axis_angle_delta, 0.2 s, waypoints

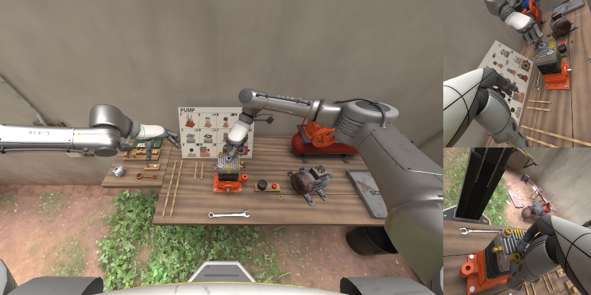R 591 -66 219, -2 3 -100, -78 62 3, 11, tips 17 32 123, 18 70 123, 7 47 80, -11 43 71. L 549 235 279, 0 0 -100, -62 79 0, 104, tips 9 10 133, 25 -111 135, 7 -113 136, -11 -113 132. Base. Head 0 49. Camera 135 1 780, 66 0 -75, 0 -100 0

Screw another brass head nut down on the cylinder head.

right position: -0.2 0.2 -0.1; rotation: 0.00 -0.01 1.00 29.5; gripper: 1.0; thumb: 0.0 0.0 0.0; index: 0.0 0.0 0.0; middle: 0.0 0.0 0.0; ring: 0.0 0.0 0.0
left position: 0.0 0.1 0.0; rotation: -1.00 -0.08 0.05 0.1; gripper: 10.3; thumb: 0.0 -0.1 0.0; index: 0.0 -0.1 0.0; middle: 0.0 0.0 0.0; ring: 0.0 0.0 0.0
base: 0.0 0.0 0.0
